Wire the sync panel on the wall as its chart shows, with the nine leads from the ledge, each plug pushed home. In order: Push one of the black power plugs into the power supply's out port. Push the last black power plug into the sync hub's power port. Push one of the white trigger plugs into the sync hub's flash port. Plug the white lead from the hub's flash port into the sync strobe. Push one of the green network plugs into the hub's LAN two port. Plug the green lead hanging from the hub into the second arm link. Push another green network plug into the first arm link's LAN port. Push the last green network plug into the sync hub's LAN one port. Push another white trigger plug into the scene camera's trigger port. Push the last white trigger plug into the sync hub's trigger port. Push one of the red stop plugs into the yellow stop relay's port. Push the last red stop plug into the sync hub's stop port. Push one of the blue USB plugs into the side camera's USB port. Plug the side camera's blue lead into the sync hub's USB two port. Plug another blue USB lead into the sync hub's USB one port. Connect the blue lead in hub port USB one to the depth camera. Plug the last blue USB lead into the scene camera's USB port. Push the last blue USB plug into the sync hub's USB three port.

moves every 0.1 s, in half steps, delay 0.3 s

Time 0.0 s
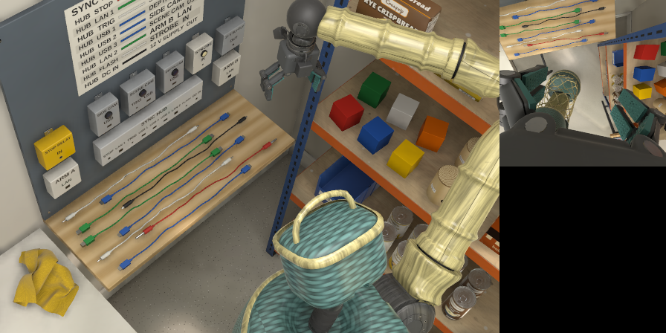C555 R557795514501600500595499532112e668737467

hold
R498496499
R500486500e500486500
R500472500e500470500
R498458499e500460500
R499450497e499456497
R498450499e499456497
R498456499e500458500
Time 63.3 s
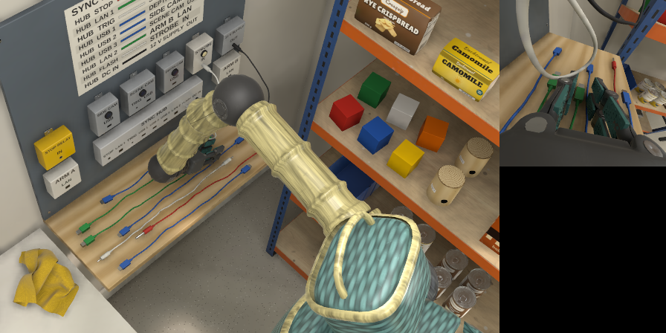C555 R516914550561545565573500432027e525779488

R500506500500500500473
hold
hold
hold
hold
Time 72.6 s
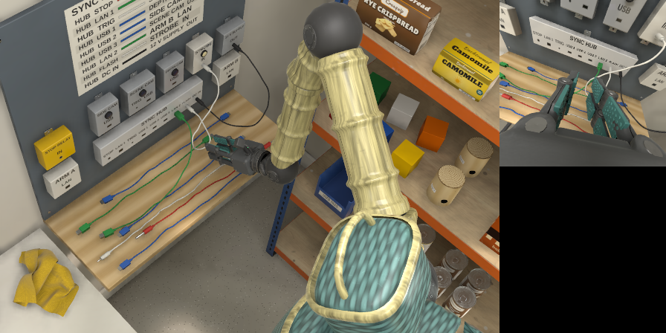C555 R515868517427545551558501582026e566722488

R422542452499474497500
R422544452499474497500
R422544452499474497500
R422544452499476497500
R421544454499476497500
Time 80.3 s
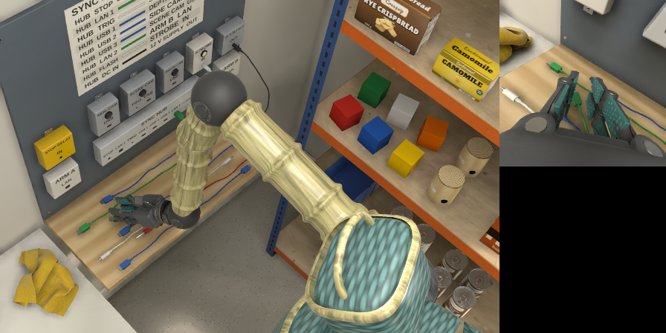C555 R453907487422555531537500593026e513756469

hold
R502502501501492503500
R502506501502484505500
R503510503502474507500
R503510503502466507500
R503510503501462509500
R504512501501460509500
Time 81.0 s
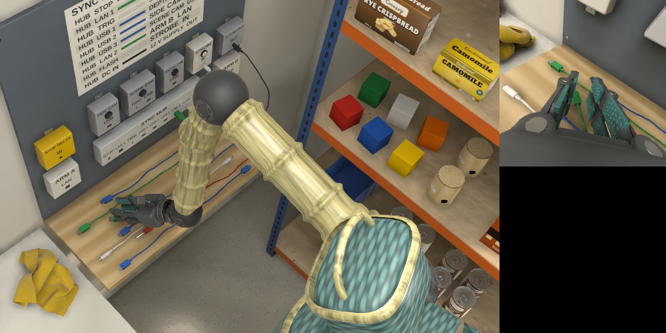C555 R454907488420553527532500595026e515757472

R503512503501462509500
R503514503502466507500
R501518503502478505500
R498520499501490503500
R499520497
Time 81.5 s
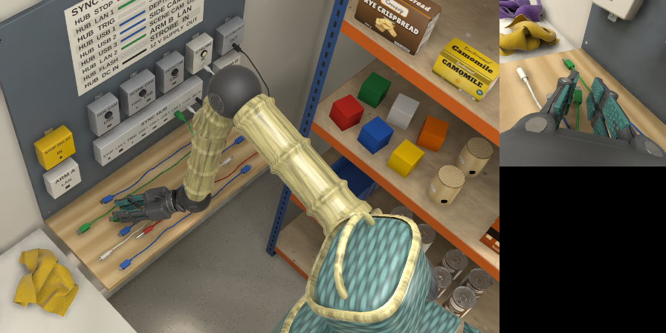C555 R454910488412547502502500600026e522765482

R498514499
hold
R500504500500500500500
R500504500500500500474
hold
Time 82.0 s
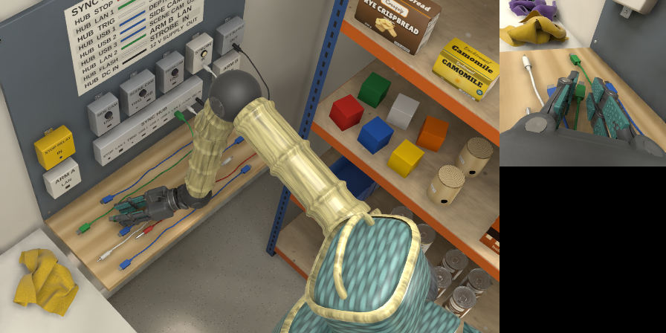C555 R454915489411545490489499599026e523771484

hold
hold
hold
hold
hold
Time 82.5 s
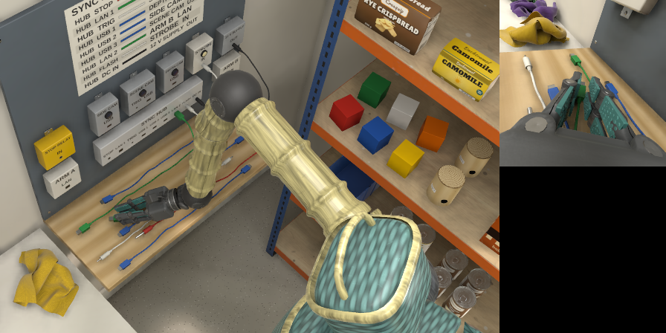C555 R454915488411544490489500599016e523771485

hold
R499494502
R505484504
R520464510
R538444517500502500500
R559434525
R572434530499502502500
R578432532499504502500
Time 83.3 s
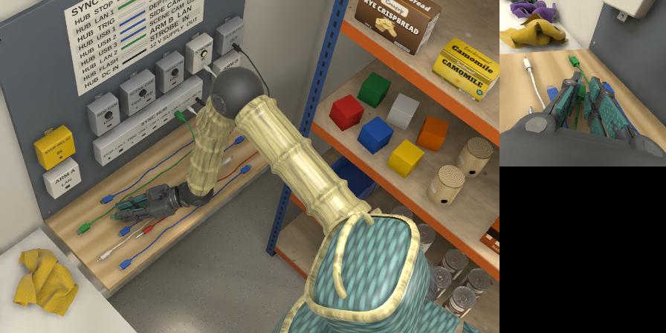C555 R456912490411545490489499599016e525767485

R578430531499506502500
R577428528499508502500e554430506
R575428527500512500500e556430500
R575428527500514500500e561428498
R577428528499516502500e563430497
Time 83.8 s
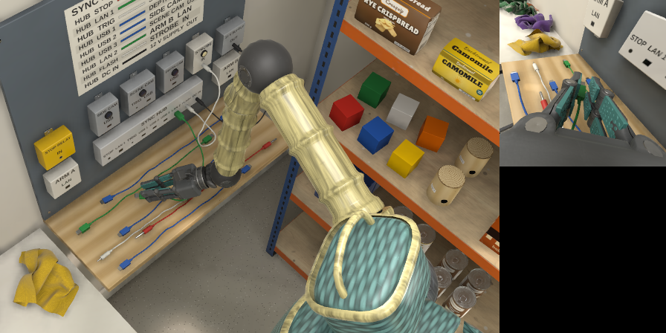C555 R475893498410544494493500600016e538749489

R576426530499520502500e565430493
R574426531500522500500
R572428535500526500500
R572432541499530502500
R571438549499532502500
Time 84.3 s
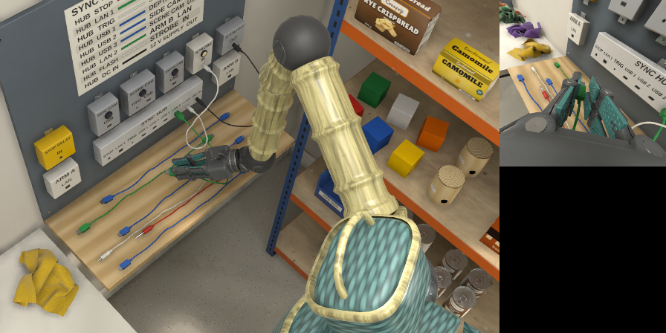C555 R496874506410543507507500600016e554730488

R570446557500536500500
R563458570502538501500
R558470578502536501500
R549488590500534500500
R544502597500532500500
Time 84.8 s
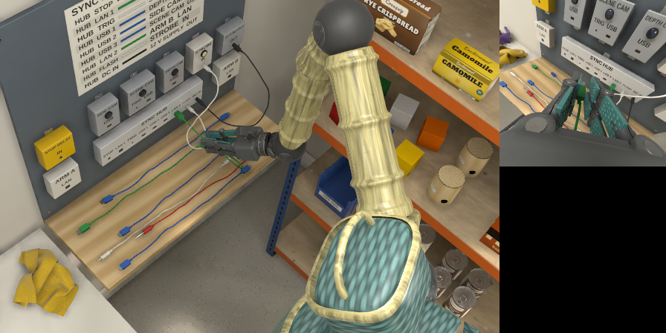C555 R515857518415543531534500594016e571713483

R536518600502528501500
R530526600502524501500
R525534600500518500500
R523540601500514500500
R519542600502512501500
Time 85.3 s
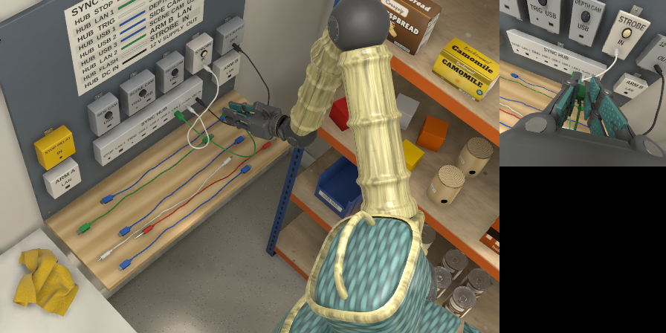C555 R528854542427542554560500580016e577713485

R516546596502510501500e495560541
R513548593501506498500
R511546588
R509542576500502500500
R507536565
